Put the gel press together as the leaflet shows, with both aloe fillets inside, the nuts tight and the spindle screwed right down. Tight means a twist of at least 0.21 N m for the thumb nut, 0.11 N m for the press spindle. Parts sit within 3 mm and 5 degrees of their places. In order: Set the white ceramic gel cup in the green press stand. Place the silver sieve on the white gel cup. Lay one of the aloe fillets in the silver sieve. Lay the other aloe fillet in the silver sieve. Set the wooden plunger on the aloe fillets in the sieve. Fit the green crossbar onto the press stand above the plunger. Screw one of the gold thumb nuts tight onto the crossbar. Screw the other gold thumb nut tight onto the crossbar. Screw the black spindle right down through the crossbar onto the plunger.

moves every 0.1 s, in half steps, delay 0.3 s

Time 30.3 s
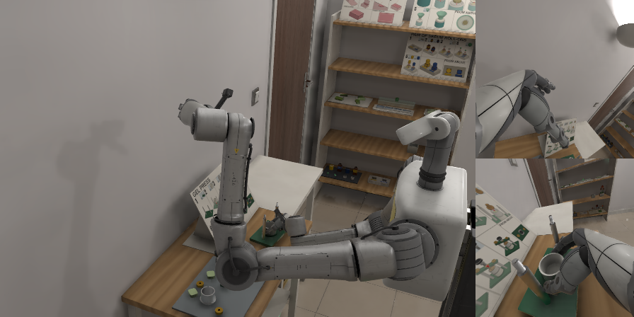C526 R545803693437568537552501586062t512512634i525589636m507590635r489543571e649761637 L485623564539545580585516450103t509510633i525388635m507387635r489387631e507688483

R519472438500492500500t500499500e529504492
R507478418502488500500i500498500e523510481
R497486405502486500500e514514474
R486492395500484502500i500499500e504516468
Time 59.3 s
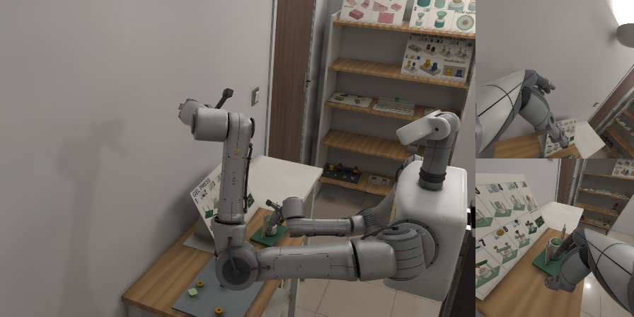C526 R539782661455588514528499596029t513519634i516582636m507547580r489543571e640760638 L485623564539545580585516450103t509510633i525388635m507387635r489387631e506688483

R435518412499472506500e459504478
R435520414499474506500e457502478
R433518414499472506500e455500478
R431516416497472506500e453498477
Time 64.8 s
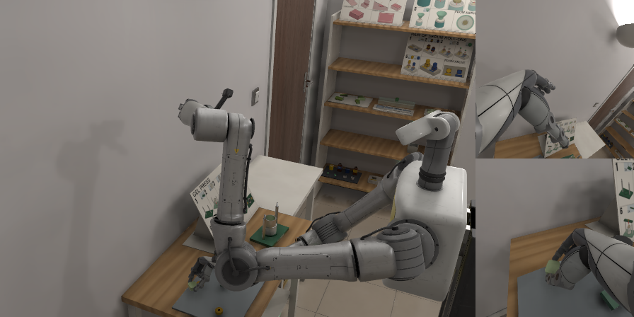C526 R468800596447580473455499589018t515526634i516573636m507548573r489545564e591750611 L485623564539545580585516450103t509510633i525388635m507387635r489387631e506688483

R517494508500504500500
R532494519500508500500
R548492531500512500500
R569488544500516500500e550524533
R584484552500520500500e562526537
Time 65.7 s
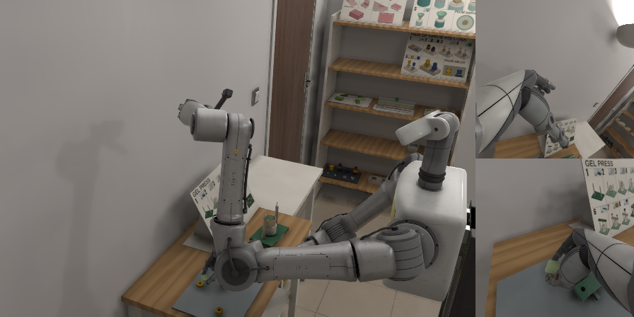C526 R482797605444581480466500594018t515526634i516573636m507548573r489544565e603756618 L485623564539545580585516450103t509510633i525388635m507387635r489387631e506688483

R585484570500526500500t501508499m500500497e561512525
R583484574500526498500t501508499e557508524
R580482580500524498500t500508498r500500499e555504524
R576482581500524500500e553500524
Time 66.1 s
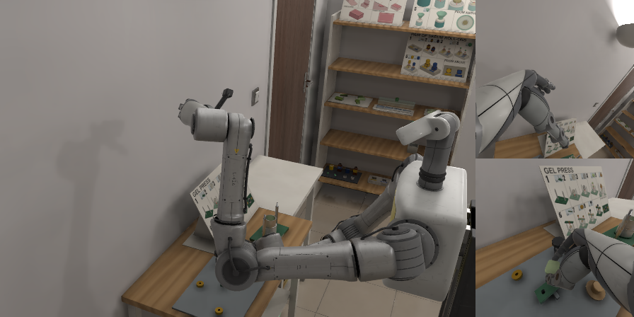C526 R501794619441580490482500598018t515526634i517572635m507548572r489545564e619761625 L485623564539545580585516450103t509510633i525388635m507387635r489387631e507688483

R575482583500524500500e549498525
R575482585502526500500e547498523
R575482585502526498500t500507499e545496522
R573482583500526498500e543494522
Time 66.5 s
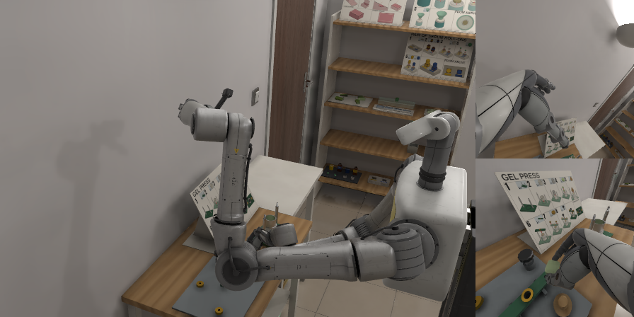C526 R518791635441580500500500600017t515527634i516572635m507548570r489545562e632763630 L485623564539545580585516450103t509510633i525388635m507387635r489387631e507688483

R573482583500526500500t500508499e544492520
R575482583500526500500e544490520
R573480583502524500500e540488520
R569480582502524500500e534488519
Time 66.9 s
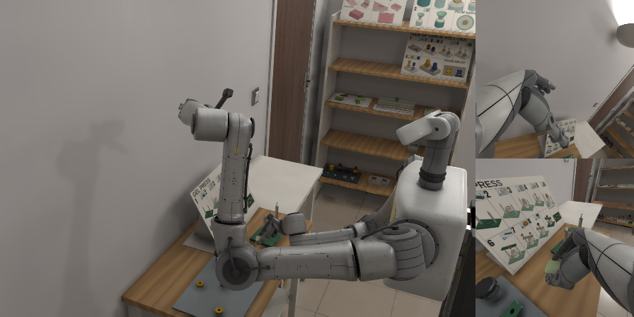C526 R533787653442581510518500598018t515526634i516572635m507548570r489545562e643762635 L485623564539545580585516450103t509510633i525388635m507387635r489387631e506688483

R555484582500524500500t500508498e518488519
R533486581500524498500t500507499e495488520
R510492576500522498500t500508498e471490516
R487498567502520500500t500508498e456490514
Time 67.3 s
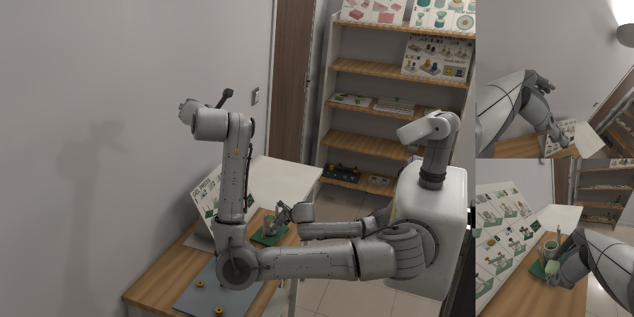C526 R548783672444580520534500594017t515527634i516572635m507548570r489545562e654760639 L485623564539545580585516450103t509510633i525388635m507387635r489387631e507688483

R473506551502514500500t500508498
R471512536500508500500t500507499
R477514521500504500500t500507499
R486510510t500508499
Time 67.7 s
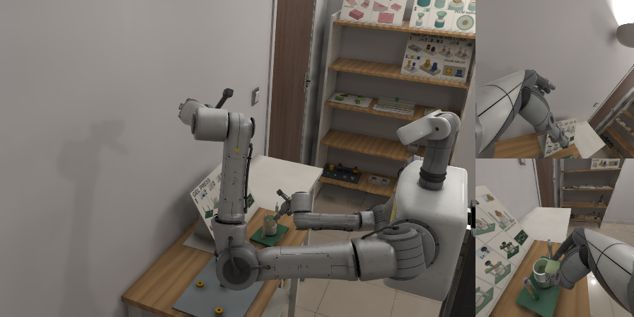C526 R551782688448581528549501587017t515527634i516572635m507548570r489545562e650757643 L485623565539545580585516450103t509510633i525388635m507387635r489387631e506688483

R494504501t500507499i501494499
R498500498t500505499i501495499m500500501r500500501
Rt500505499m499500502r500500502
Rt500505499i500495499
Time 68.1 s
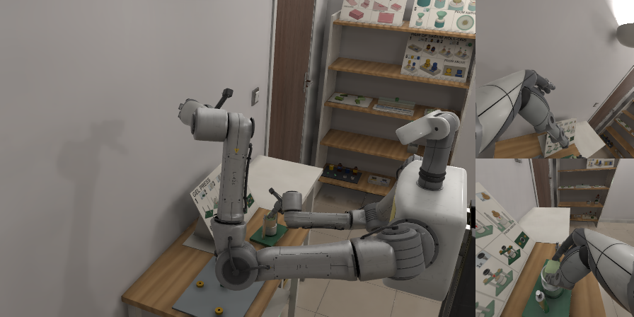C526 R546785694450581530552500585017t515526634i516572635m507548570r489545562e644757643 L485623565539545580585516450103t509510633i525388635m507387635r489387631e506688483

Rt500505499m500500502r500499502
hold
hold
R501498496
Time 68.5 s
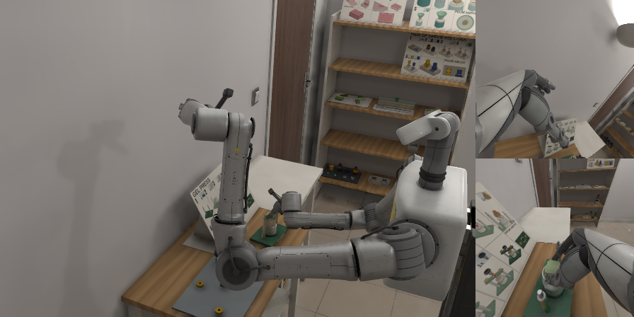C526 R545785694449581531552500585018t515526634i517573635m507547572r489545564e644757643 L485623564539545580585516450103t509510633i525388635m507387635r489387631e507688483

hold
hold
hold
R502500498
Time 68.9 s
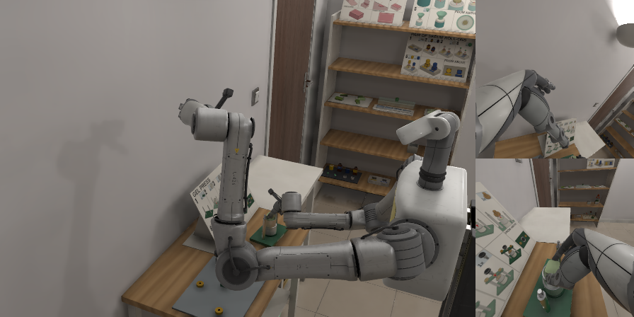C526 R545786694449581531552500585018t515526634i516573635m507547573r489544565e644757643 L485623564539545580585516450103t509510633i525388635m507387635r489387631e507688483

R500502498502502498500
R500506498
R500506498t500504499i501496499
Rt500501500i500499500
Rt500499500i500501500
hold
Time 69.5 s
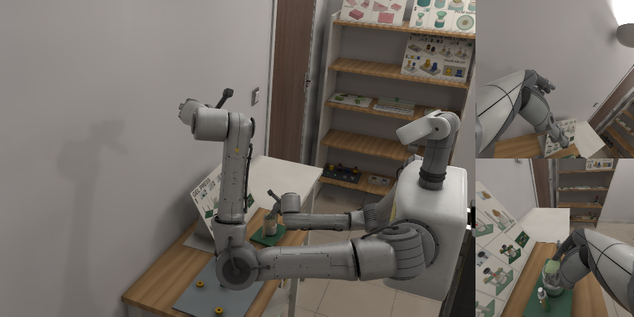C526 R545786694450581532553499585018t515526634i516573635m507547573r489544565e643757643 L485623564539545580585516450103t509510633i525388635m507387635r489387631e507688483

Rt500499500i500501500
Rt500499500i500501500
Rt500497500i500503500
Rt499496500i500505500m500500502r500500502
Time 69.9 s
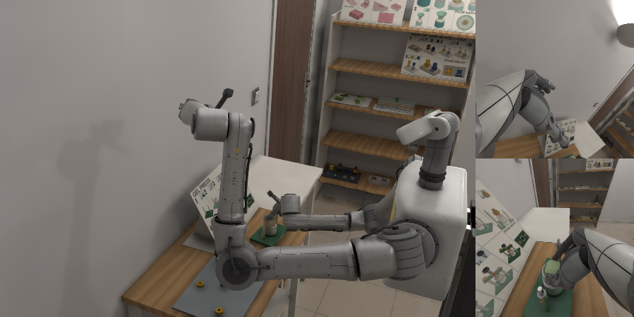C526 R545787694450581532553499585020t514525634i516574636m507547573r489544565e643757642 L485623564539545580585516450103t509510633i525388635m507387635r489387631e507688483

Rt500497500m500499504r500499504
Rt500499500m500500506r500499505
hold
Rm499500503r500500502
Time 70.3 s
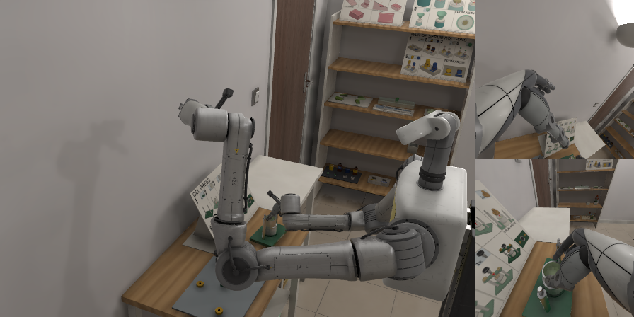C526 R545787694450581532553499585025t514522634i516578636m507547574r489544566e643757642 L485623564539545580585516450103t509510633i525388635m507387635r489387631e507688483

Rr500500501
Rr500500501
Rm500500501
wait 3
R500494498498498498500
R499490494497492495500
R498488488493484489500
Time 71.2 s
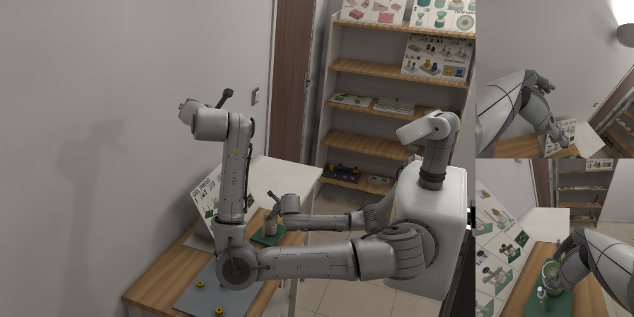C526 R545787694450581532553499585026t514521634i516580636m507547580r489543571e643757642 L485623564539545580585516450103t509510633i525388635m507387635r489387631e507688483

R497492481490476483500
R493494479489470478500e498478528
R491496479489468478500e496476530
R493498481491472479500e492480525
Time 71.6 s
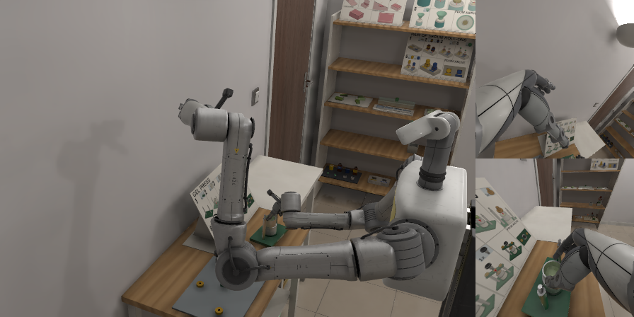C526 R545786692452584527548499588026t514522634i516580636m507547580r489543571e643756644 L485623564539545580585516450103t509510633i525388635m507387635r489387631e507688483

R495504481495476481500
R498516488496484487500
R499526494
R500522498
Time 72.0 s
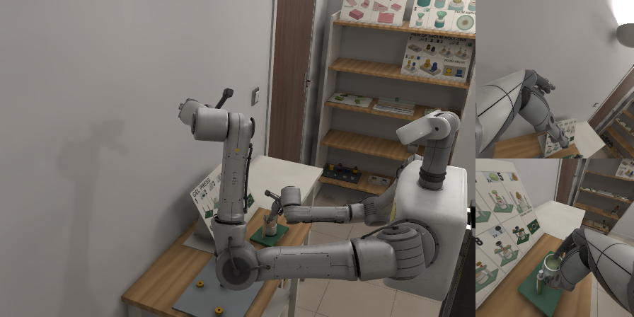C526 R543786688462592512528500596026t514522634i516580636m507547580r489543571e643752649 L485623565539545580585516450103t509510633i525388635m507387635r489387631e507688483

R502514498500498500500
hold
R505504497500500500500
R504504499
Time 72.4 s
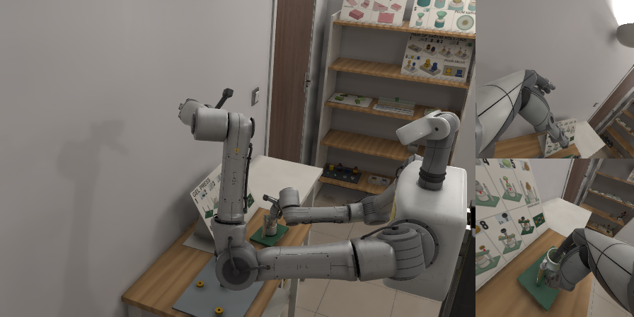C526 R543791686467594507521500598026t514522634i516580636m507547580r489543571e643752649 L485623564539545580585516450103t509510633i525388635m507387635r489387631e506688483

R506504497
R508504497i499500500
R508504497
R506504499
